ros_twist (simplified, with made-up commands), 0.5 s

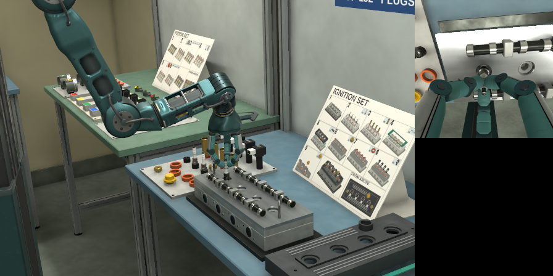R 480 102 117, 0 -1 -100, -30 -95 1, 5, tips 0 -10 151, 8 5 151, -12 7 152. Base. Camera 180 -1392 715, 16 93 -33, 98 -18 -6

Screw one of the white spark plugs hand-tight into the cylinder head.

twist: {linear: {x: 0.001, y: 0.001, z: 0.000}, angular: {x: 0.00, y: -0.01, z: -1.21}}
gripper: {position: 0.004}
thumb: {thumb_x: 0.000, thumb_y: -0.016, thumb_z: 0.008}
index: {index_x: 0.025, index_y: 0.012, index_z: 0.014}
middle: {middle_x: -0.031, middle_y: 0.017, middle_z: 0.018}
cmd_vel: {linear: {x: 0.000, y: 0.000}, angular: {z: 0.000}}
